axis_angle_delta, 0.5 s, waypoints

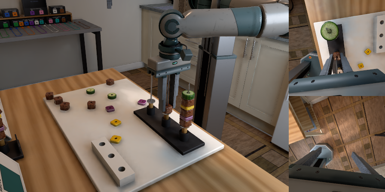R 449 -368 294, 0 0 -100, -14 -99 0, 128. L 365 606 104, 0 0 -100, 94 35 0, 30. Base. Camera 591 1272 496, -20 -87 -46, -98 21 1

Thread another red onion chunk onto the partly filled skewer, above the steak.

right position: 0.0 0.0 0.0
left position: 0.3 -1.0 4.5; rotation: -0.06 0.06 1.00 1.5; gripper: 5.0
base: 0.0 0.0 0.0
